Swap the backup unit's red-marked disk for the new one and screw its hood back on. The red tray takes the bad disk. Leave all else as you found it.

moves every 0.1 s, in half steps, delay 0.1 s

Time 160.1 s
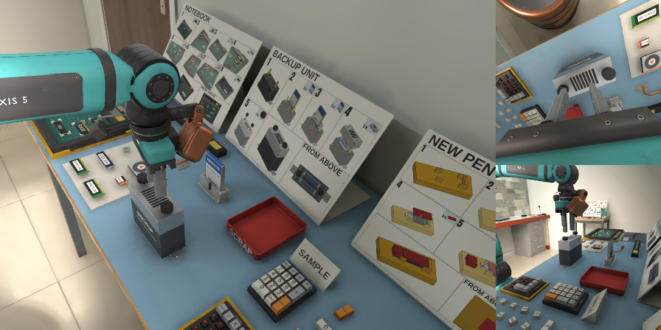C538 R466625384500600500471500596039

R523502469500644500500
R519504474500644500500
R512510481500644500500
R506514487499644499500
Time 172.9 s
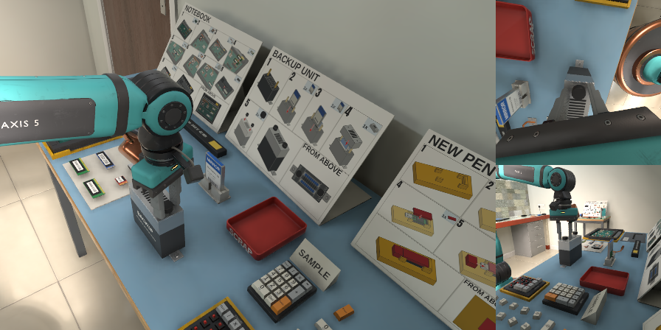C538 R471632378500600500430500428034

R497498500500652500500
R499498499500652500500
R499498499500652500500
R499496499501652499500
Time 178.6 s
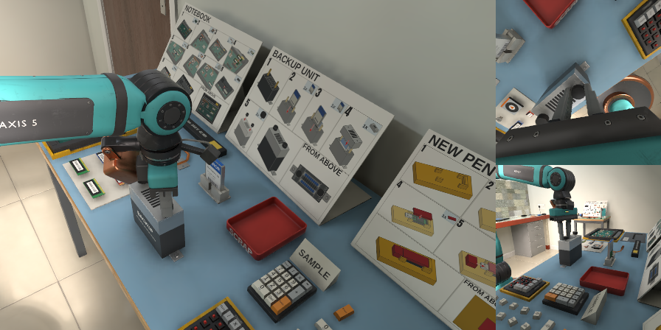C538 R470632378500600500521500402023

hold
hold
R499500499500548500511
R499500499500594500500
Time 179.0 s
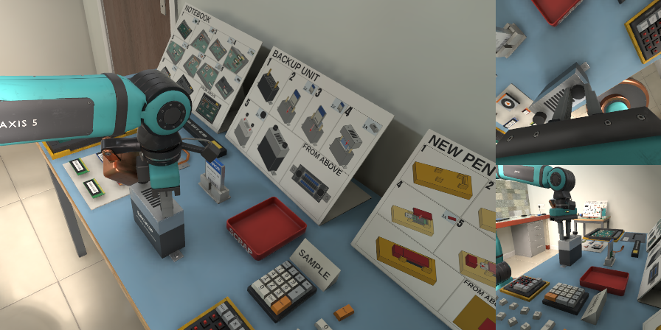C538 R470632378500600500523500403023

R499500499500634500500
R499498499500648500500
R499496499501652499500
R497496500501652499500
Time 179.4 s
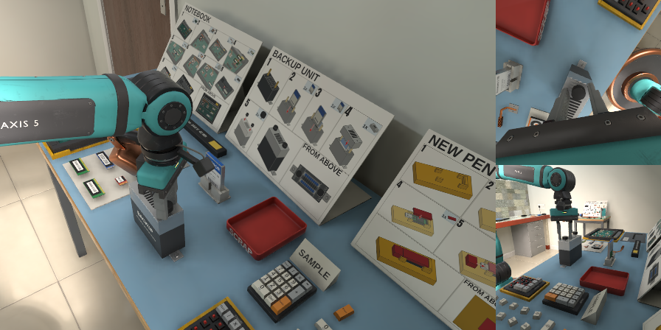C538 R470633378500600499465499406034

R497498500501652499500
R497498500500652500500
R499498499500652500500
R499498499500652500500
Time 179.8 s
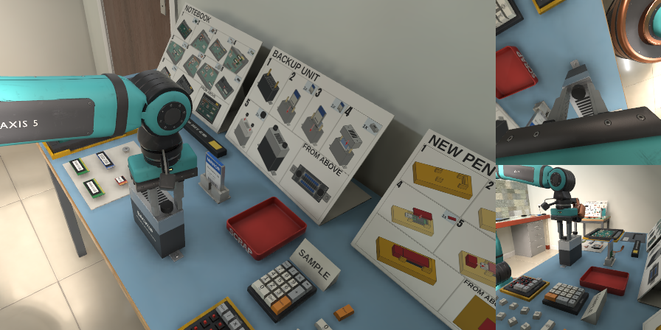C538 R470632378500600500404500473034

R499498499501652499500
R499498499501652499500
R499496499500652500500
R499496499500652500500
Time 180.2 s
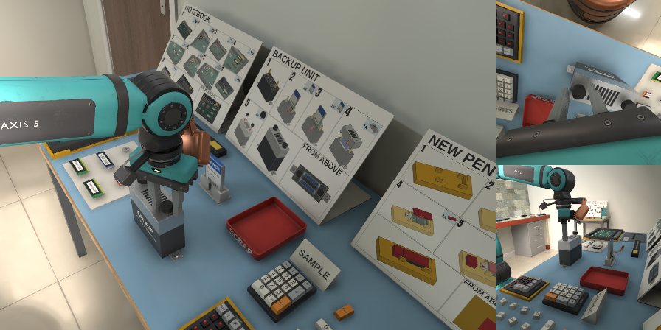C538 R471632378500600500416500553034

R497498500499652499500
R497498500499652499500
R497498500499652499500
R499498499500652500500
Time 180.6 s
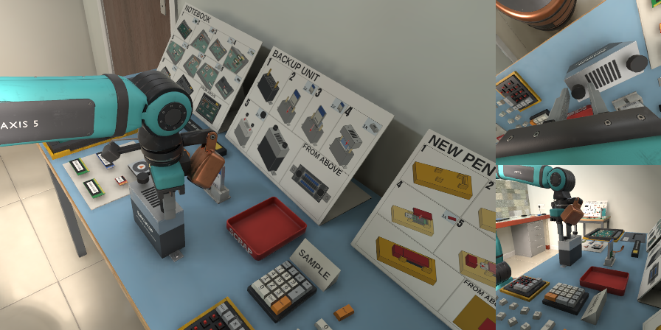C538 R470632378500600500483500599034

R499498499500652500500
R499498499500652500500
R499498499500652500500
R497498500500652500500
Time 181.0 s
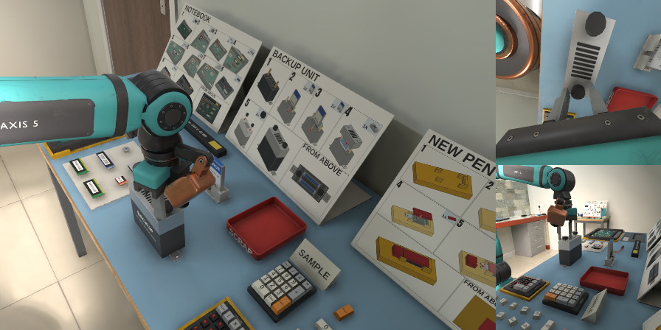C538 R471632378500600500562500578034

R497498500500652500500
R497496500500652500500
R499496499500650500500
R499496499500644500500
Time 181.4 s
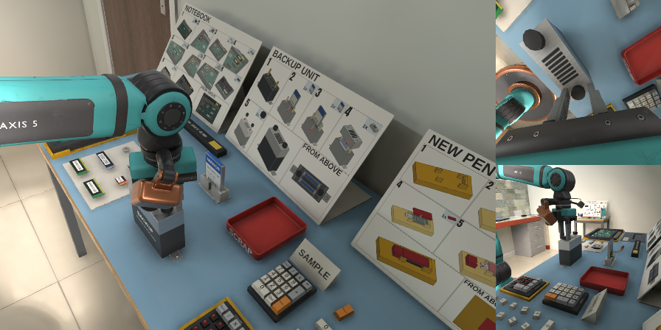C538 R470632378500600500600500506034

R499498499500604500500
R499498499500560500500
hold
R499498499500508500466
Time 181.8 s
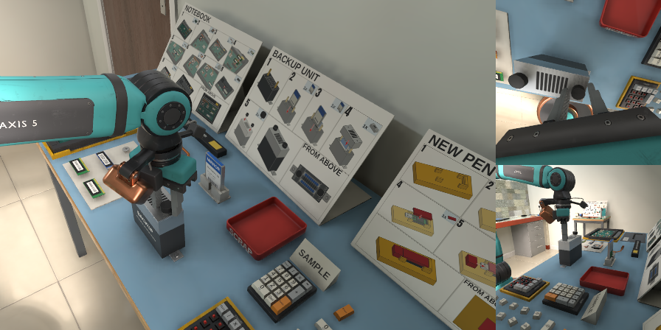C538 R470632378500600500589500454034

hold
hold
hold
R499498499500492500500
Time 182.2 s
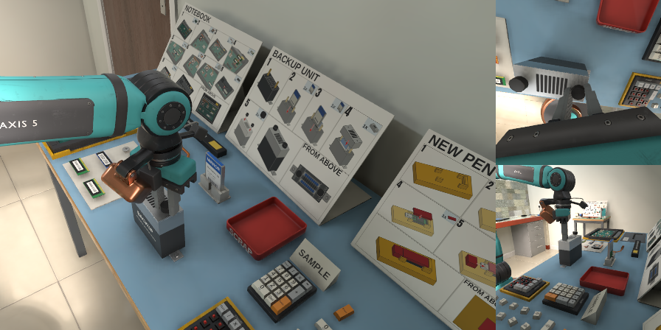C538 R470632378500600500587500451023

R499498499500452500500
R499498499500408500500
R499498499500372500500
R499498499500356500500
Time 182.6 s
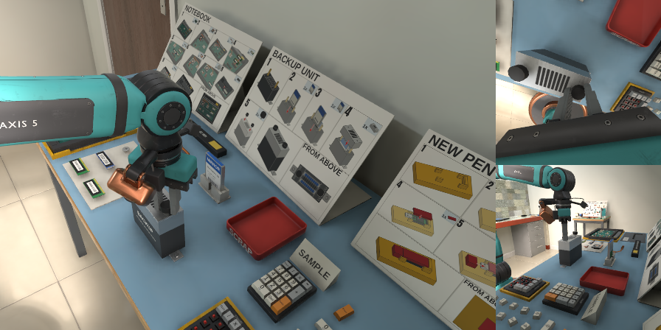C538 R470632378500600500599500487023

R499498499500350500500
R499498499500348500500
R499498499500348500500
R499498499500348500500
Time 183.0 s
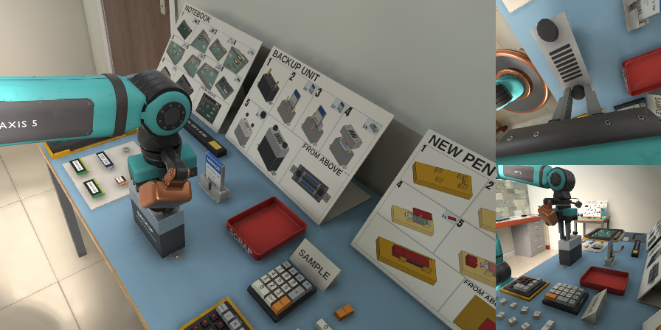C538 R470632378500600500576500565023

R499498499500348500500
R499498499500348500500
R499498499500348500500
R500498500500348500500
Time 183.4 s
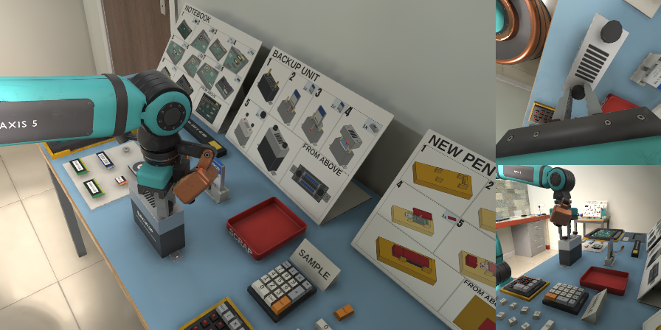C538 R470632378500600500503500600023

R500498500500348500500
R500498500500348500500
R500498500501348499500
R500498500501348499500
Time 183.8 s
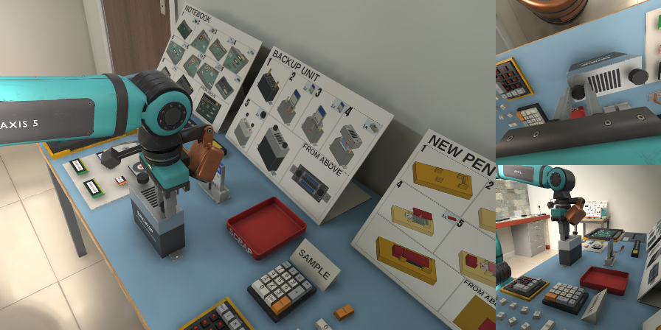C538 R470632378499600500436500576023

R500498500501348499500
R500498500501348499500
R500498500501348499500
R500498500501348499500
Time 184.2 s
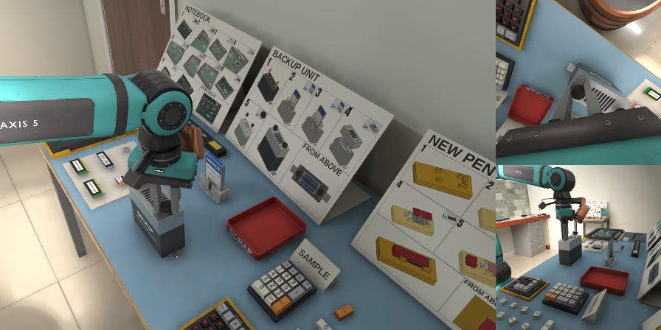C538 R470632378500600500400500493023

R500498500500348500500
R499498501500348500500
R497498500500348500500
R497498500501348501500
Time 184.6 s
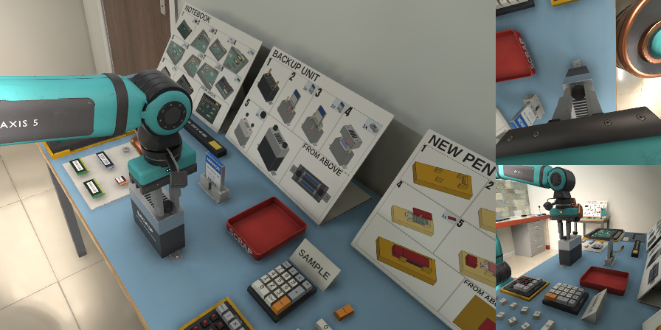C538 R470632378500600499431500428023

R497500500501348501500
R497500500501356501500
R499500499500394500500
R499500499500438500500
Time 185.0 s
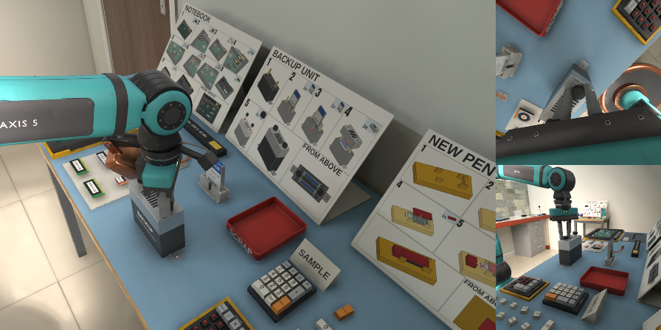C538 R470632378500600500512500401023

hold
hold
hold
hold
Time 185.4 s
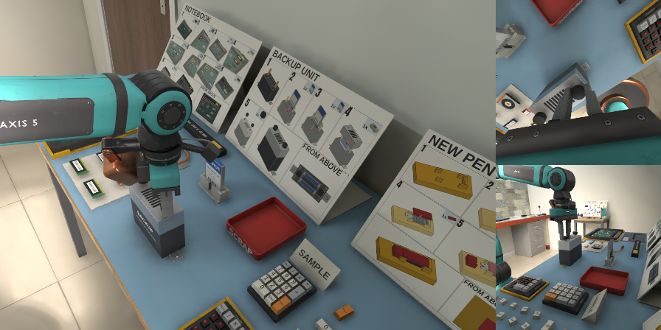C538 R470632378500600500523500403023

R499500499500548500511
R499500499500594500500
R497498500500634500500
R497496500500648500500
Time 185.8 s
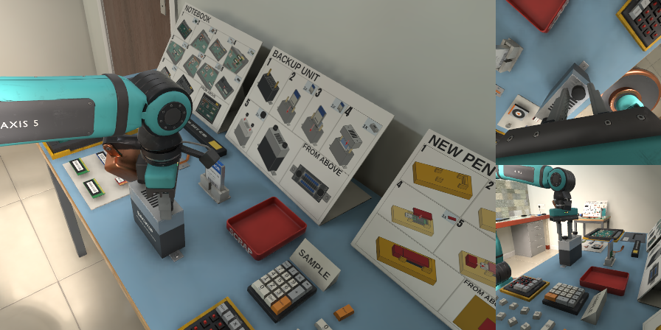C538 R471633378500600499495499400034

R497496500501652499500
R499498499501652499500
R499498499501652499500
R499498499500652500500
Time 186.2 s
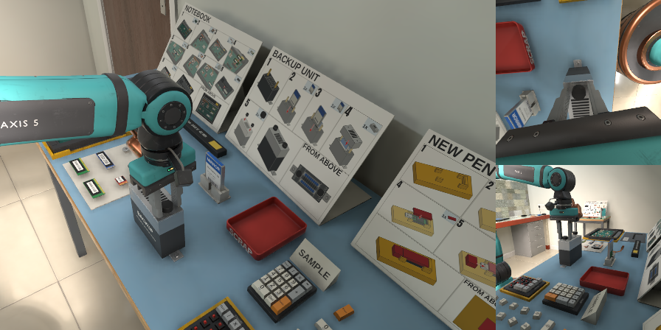C538 R470632378500600500417500445034

R499498499500652500500
R499498499500652500500
R497498497501652499500
R496498499501652499500
